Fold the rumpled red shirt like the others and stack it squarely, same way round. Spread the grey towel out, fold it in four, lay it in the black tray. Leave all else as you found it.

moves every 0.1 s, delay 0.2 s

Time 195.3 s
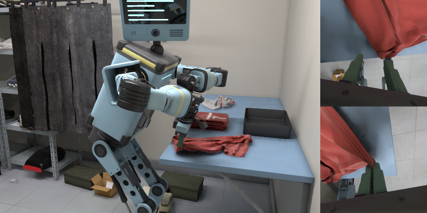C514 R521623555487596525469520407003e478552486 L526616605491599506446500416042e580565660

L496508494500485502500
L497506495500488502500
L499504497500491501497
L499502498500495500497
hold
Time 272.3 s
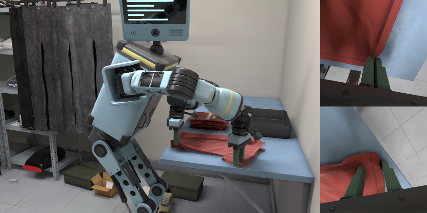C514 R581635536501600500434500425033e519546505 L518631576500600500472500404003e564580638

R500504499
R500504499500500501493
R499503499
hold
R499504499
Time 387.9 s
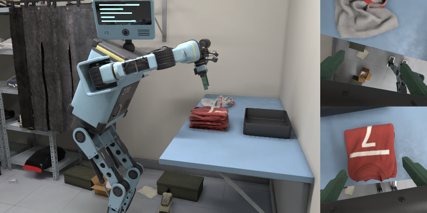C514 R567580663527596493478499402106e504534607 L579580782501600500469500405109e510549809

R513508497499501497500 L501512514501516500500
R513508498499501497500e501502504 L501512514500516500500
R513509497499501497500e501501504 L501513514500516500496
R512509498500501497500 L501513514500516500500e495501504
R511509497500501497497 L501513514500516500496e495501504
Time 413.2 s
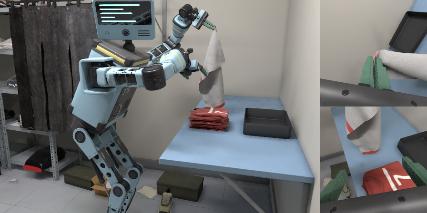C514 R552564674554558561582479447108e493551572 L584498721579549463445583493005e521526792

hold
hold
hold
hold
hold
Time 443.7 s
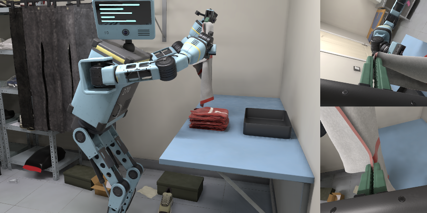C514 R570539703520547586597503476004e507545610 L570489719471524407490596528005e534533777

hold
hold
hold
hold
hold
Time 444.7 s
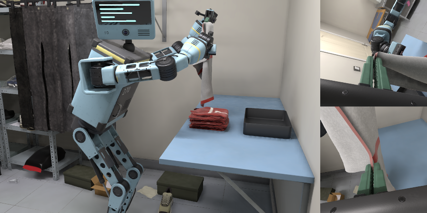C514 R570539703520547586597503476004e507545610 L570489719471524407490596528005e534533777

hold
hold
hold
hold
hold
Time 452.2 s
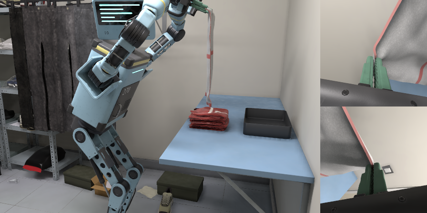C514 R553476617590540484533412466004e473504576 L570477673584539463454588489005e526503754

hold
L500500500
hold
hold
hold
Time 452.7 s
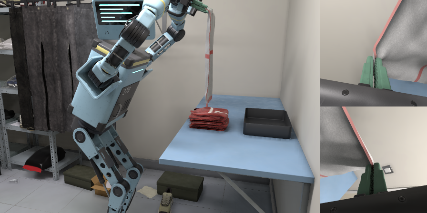C514 R553476617590540484533412466004e473504576 L570477673584539463454588489005e526503754

hold
hold
hold
hold
hold
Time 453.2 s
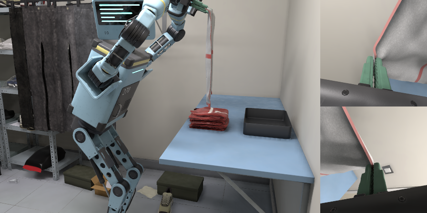C514 R553476617590540484533412466004e473504576 L570477673584539463454588489005e526503754

hold
hold
hold
hold
hold
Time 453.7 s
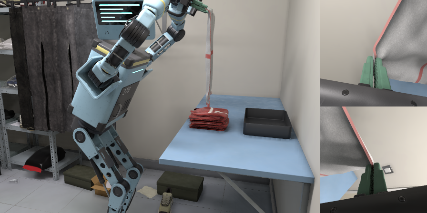C514 R553476617590540484533412466004e473504576 L570477673584539463454588489005e526503754

hold
hold
hold
hold
hold
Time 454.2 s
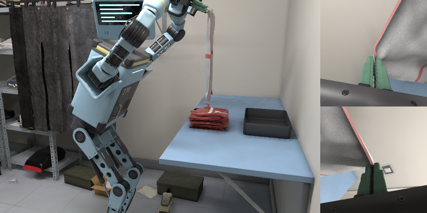C514 R553476617590540484533412466004e473504576 L570477673584539463454588489005e526503754

hold
hold
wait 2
B500497500
B501493500
B502488500
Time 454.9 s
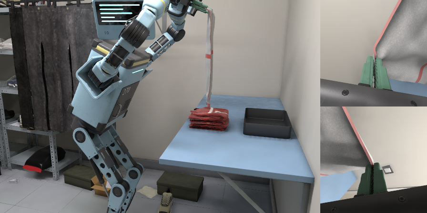C514 R553476617590540484533412466004e473504576 L570477673584539463454588489005e526503753

R500500497 B503483500
B504478500
B505475500
B505471500
B506468500
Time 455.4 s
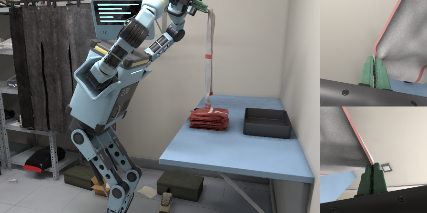C514 R552476608590540484533412466004e472504566 L569477665584539463454588489005e525503743

B506466500
B506465500
B506464501
B506464501
B506464500
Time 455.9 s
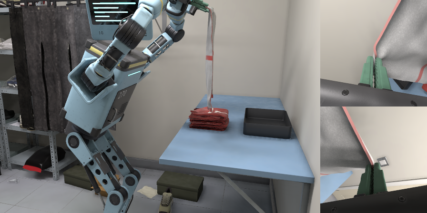C514 R550476589590540484533412466004e469504547 L567477646584539463454588489005e522503724

B506465500
B506467500
B506470500
B505473500
B504477500
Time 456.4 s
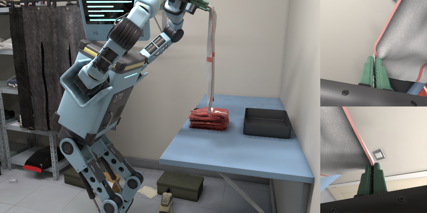C514 R547476570590540484533412466004e467504528 L564477627585539464454588489005e520503706

B503481500
B503485500
B502490500
B501495500
hold
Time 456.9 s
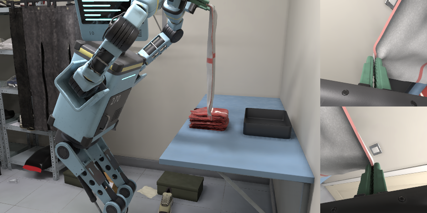C514 R546476559590540484533412466004e466504518 L563477616585539464455588489005e518503696

hold
hold
hold
R500500499
hold
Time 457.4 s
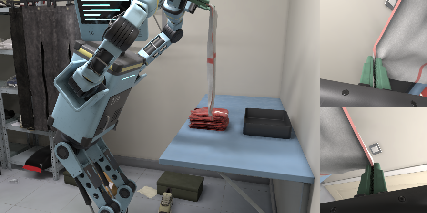C514 R546476559590540484533412466004e466504518 L563477616585539464454588489005e518503696

R500501500 L500501500
R501502500e499498497 Le501498502
Re498495495 L501501500e501495505
Re497493494 L501501500e500492507
Re497492493 Le500491508
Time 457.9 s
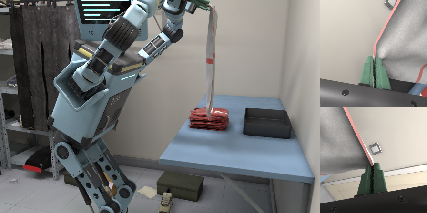C514 R546476559590540484533412466004e465503517 L563477615585539464455588489005e518502697

R501502500e496490493 Le500489508
Re494489493 Le499488508
Re494489494 L501502500e498488508
R500501500e493489495 Le497488508
R499499500e492489496 L500499500e495488507
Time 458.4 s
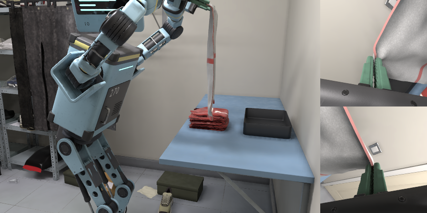C514 R546476559590540484532412466004e463498514 L563477615585539464455588489005e518497700

Re494492497 L500500500e496491505
R499500500 L499499501e497494503
Le498497502
L501502500
hold
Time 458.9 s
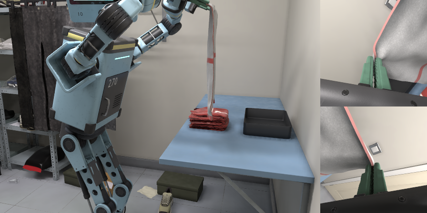C514 R546476559590540484533412466004e460493513 L563477615585539464454588489005e516492703

hold
hold
R500499500
hold
hold
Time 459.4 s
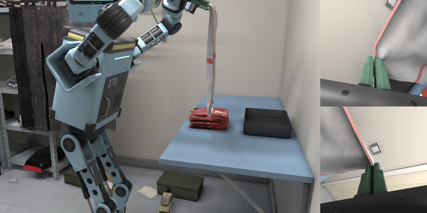C514 R546476559590540484533412466004e460493513 L563477615584539464454588489005e516492703

hold
hold
hold
hold
hold
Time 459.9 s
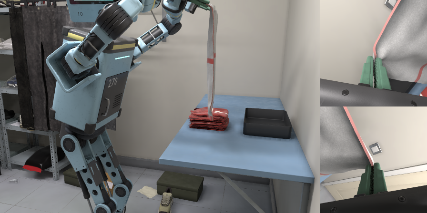C514 R546476559590540484533412466004e460493513 L563477615585539464454588489005e516492703

hold
hold
hold
hold
hold
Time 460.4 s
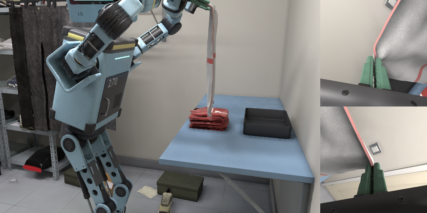C514 R546476559590540484533412466004e460493513 L563477615585539464454588489005e516492703

hold
R505500498 L506500499
R512500496 L512501497
R521502494 L520502494
R526503492e505502504 L526503492
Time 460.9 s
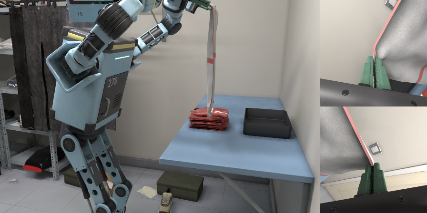C514 R549476558590540484533412466004e461494513 L565477615584539464454588489005e517492702

R527504491500500499500e506503504 L527504492500500499500
R525504491 L526504492
R525506492499500499500 L526506492499499499500
R525507492 L526507493
R525507492 L525507493
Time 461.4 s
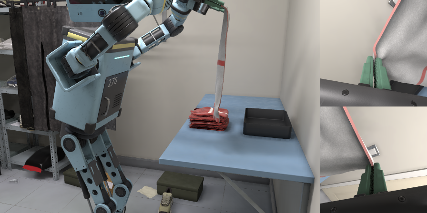C514 R563478554591539484532412466004e466496517 L580479610585539464455589489005e520495696

R525507493500500499500 L524507493
R524508493 L524507493
R523508493500501498500 L524508493500500499500e503504489
R523509492 L524509493e503505489
R523510493499500499500 L523509493499499499500e503507489
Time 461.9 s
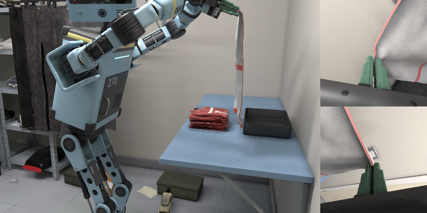C514 R577482549591538484531411466004e472500521 L593483606585538464456589489005e522498690

R522509493 L523510493499499499500e503506488
R522509493 L522510494
R522513493500500499500 L522512494500500499500
R521508494 L522508494
R522511493500501499500 L522511493
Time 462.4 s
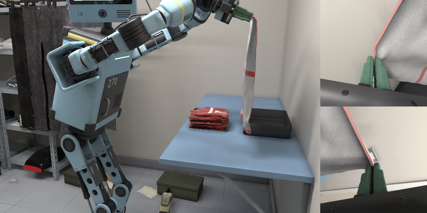C514 R589488546592537484530411466004e477504526 L606489602586537464457589488005e524502682

R523513493499501499500 L523513493499499499500
R524514493 L525514493499499498500
R525516492500500499500 L526517493
R524517493500500498500 L525518493
R523518493 L523519493499499499500
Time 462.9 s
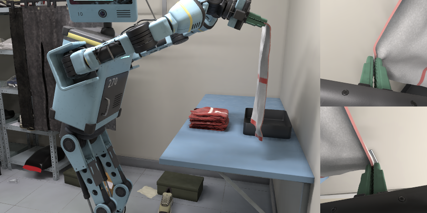C514 R603495542592535483528410467004e484508536 L619497598587535464458590487005e525507672

R521519493499501499500 L521519494499499498500
R518518495 L518519495
R513519497 L514519496
R509519497500500499500 L510519497
R505519498 L505519498
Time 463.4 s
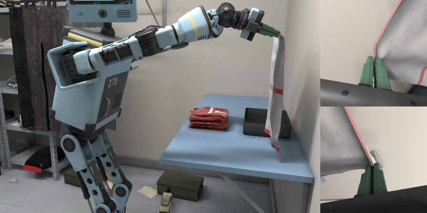C514 R613506539592534482527410467004e489512551 L630507595587533464460591486005e524513660

R501519499 L500519499
R498518500e496509473 L497518501
R495519502500500501500e495508475 L495519503500500501500
R492519503500499502500 L493519503501500502500
R490521503501499502500 L491520503501501502500e505505520
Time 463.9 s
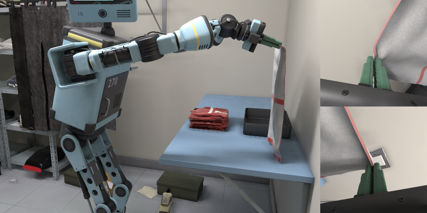C514 R614516538592534482526409467004e489518541 L630518595587533465460591486005e527518665

R488521503501499502500 L488520503501501502500
R485520504501499503500 L485519505500501503500
R482520505501499504500 L482519506501501503500
R481520506501499504500 L480520507501501503500
R478521507501499503500 L478521507501501504500
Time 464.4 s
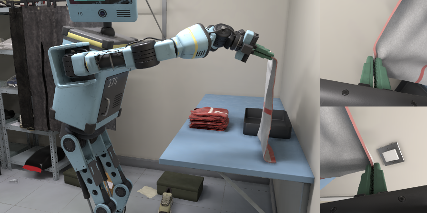C514 R606528541591539484532411466004e484523528 L623529597585538464456589489005e530522677

R474522507502499504500e487505476 L475521507501501505500
R471521508502499505500 L471520508501501505500
R470519509501499505500 L469520509501501505500
R473518508501499504500 L473518508501501504500e499501520
R480512506501499503500 L480512506501501503500e499499514
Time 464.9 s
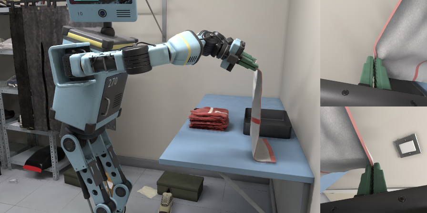C514 R591539545588546486539415465004e477527515 L608540601581545463448585491005e531526691

R489507503 L489506503
hold
hold
hold
hold
